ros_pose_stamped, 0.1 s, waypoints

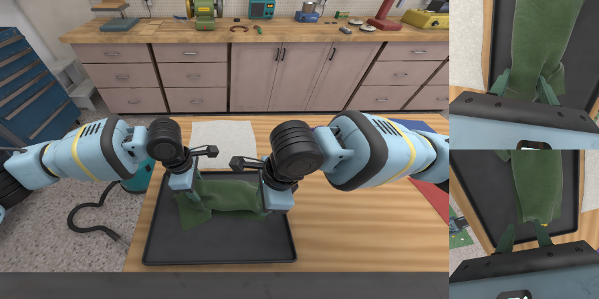R 357 -95 941, 2 9 -100, 100 -1 2, 40. L 423 81 895, -1 -21 -98, -100 2 1, 55. Base. Head 0 49. Camera 169 0 1358, 66 0 -75, 0 -100 0
right_pose: {position: {x: 0.3574, y: -0.0945, z: 0.9414}, orientation: {x: -0.710, y: -0.703, z: -0.037, w: 0.026}}
right_gripper: {position: 0.0395}
left_pose: {position: {x: 0.4227, y: 0.0811, z: 0.8948}, orientation: {x: 0.696, y: -0.710, z: 0.072, w: 0.078}}
left_gripper: {position: 0.0547}
base: {forward: 0.0000, left: 0.0000, turn_left: 0.000}
head: {pan: -0.001, tilt: 0.849}

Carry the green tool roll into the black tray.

right_pose: {position: {x: 0.3573, y: -0.0934, z: 0.9418}, orientation: {x: -0.709, y: -0.703, z: -0.041, w: 0.030}}
left_pose: {position: {x: 0.4247, y: 0.0811, z: 0.8928}, orientation: {x: 0.701, y: -0.706, z: 0.072, w: 0.072}}
left_gripper: {position: 0.0502}
base: {forward: -0.0001, left: -0.0001, turn_left: 0.000}
